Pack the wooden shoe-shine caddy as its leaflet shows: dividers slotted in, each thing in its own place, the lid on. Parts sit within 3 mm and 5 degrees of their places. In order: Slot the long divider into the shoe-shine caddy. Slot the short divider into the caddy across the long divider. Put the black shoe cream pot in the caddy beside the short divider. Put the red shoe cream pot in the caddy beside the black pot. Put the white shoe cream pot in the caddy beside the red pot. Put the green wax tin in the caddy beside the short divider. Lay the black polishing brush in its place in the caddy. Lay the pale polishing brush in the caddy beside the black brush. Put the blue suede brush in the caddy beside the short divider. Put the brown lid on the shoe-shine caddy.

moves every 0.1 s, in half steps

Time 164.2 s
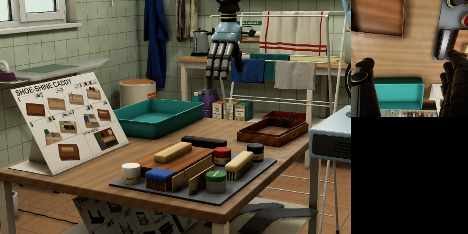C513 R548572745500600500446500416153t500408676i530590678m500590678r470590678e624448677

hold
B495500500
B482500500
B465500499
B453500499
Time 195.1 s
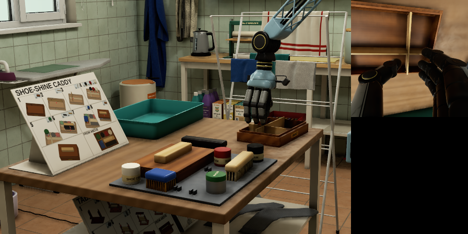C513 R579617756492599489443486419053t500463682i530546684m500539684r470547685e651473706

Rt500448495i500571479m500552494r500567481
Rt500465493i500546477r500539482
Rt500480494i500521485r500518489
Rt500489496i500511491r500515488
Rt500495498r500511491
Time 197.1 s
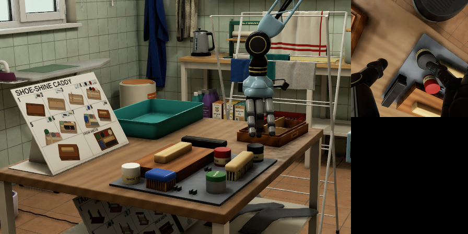C513 R566612691500600500500500400084t500440676i530625657m500546678r470621661e639454674

R484508424500486500500t500510500m500488500
R491508454t500509500m500489500
R497504480t500509500m500495500
Rt500510500m500495500
R499500502500500500500t500512500
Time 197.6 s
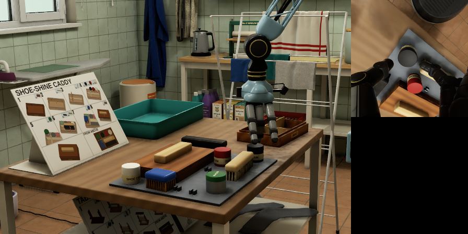C513 R564614680500600500507500400057t500453676i530625657m500533678r470621660e635453671

Rt500512500m500498500
Rt500502499m500496499
R500500500t500511498i500495504m500481495r500501499
R500502500t500502500i500500499m500501500r500504496
R500514500t500504501i500501499
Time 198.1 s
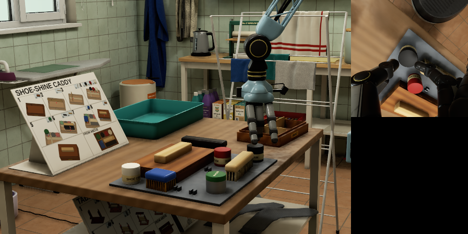C513 R564614680500600500507500400033t500465675i530622659m500521676r470620661e635453671

R499526502498498499500r500503497
R499528502m500504501r500503497
R499522502t500501500r500503497
Rr500503497
R500504500r500506494
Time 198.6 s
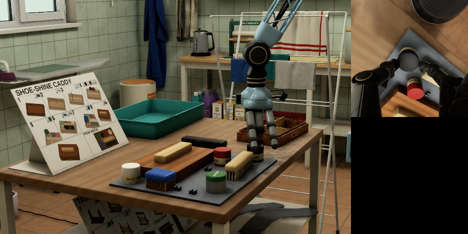C513 R564619680500600499507499400042t500466676i530625657m500531678r470618663e631456675

hold
hold
Rt500501500
Rt500504500m500497500
Rt500507500m500493500
Rt500510500m500490500
